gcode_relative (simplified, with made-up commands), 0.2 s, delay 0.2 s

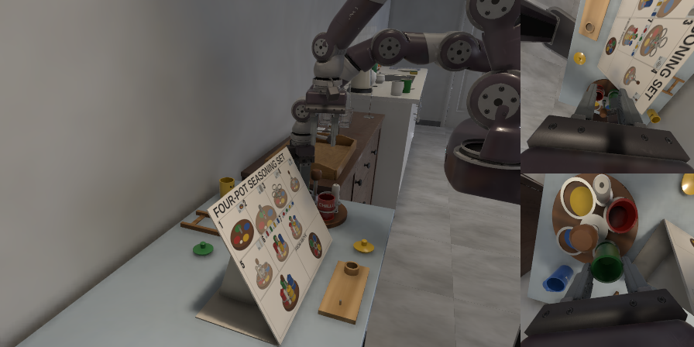R 546 3 130, -1 0 -100, -73 69 0, 53. L 429 123 309, 0 0 -100, 93 37 -1, 38. Base. Camera 60 983 582, 51 -78 -37, -84 -55 1

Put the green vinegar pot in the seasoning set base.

T1 G91 G1 X-0.5 Y-0.1 Z-0.9 A0.0 B0.0 C0.0 S47.9
